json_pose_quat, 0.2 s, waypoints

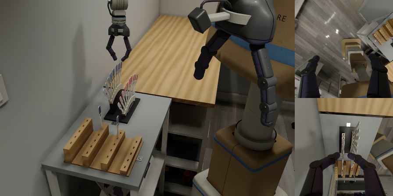R 195 -615 229, 10 14 -99, -71 70 3, 19, tips 0 -18 146, 0 17 146. L 368 177 536, 0 0 -100, 0 -100 0, 126, tips 0 75 146, 0 -74 147. Base. Camera 672 441 770, -43 -72 -54, -87 50 2
{"right": {"position": [0.195, -0.615, 0.229], "rotation": [0.070, -0.384, 0.919, 0.045], "gripper": 0.019, "thumb": [0.000, -0.018, 0.146], "index": [0.000, 0.017, 0.146]}, "left": {"position": [0.368, 0.177, 0.536], "rotation": [0.001, -1.000, 0.000, 0.001], "gripper": 0.126, "thumb": [0.000, 0.075, 0.146], "index": [0.000, -0.074, 0.147]}, "base": [0.000, 0.000, 0.000]}

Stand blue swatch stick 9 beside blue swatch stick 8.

{"right": {"position": [0.233, -0.579, 0.235], "rotation": [0.042, -0.386, 0.921, 0.034], "index": [0.000, 0.018, 0.146]}, "left": {"position": [0.369, 0.178, 0.536], "rotation": [0.000, -1.000, 0.000, 0.000]}}
